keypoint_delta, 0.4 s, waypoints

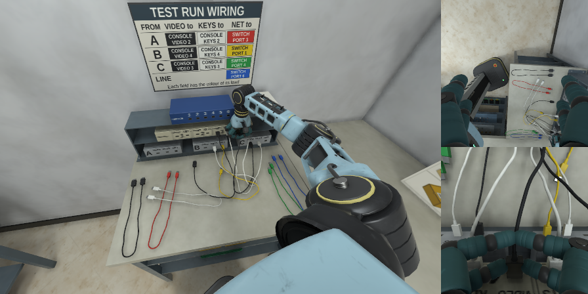R 87 511 580, 0 100 3, -99 0 -17, 0, tips 19 -5 108, 19 6 108, -19 15 107, -19 -15 108. L -495 73 100, 0 100 0, -22 0 97, 112, tips 19 66 131, 19 -66 131, -19 -66 131, -19 66 131. Base. Head -38 45. Camera 647, 0 71 71, 100 0 0

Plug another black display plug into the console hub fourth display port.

R500502499500500499500500499t500511490i500483484m500484487r500517487 L500501505499500499499499499 B500500500
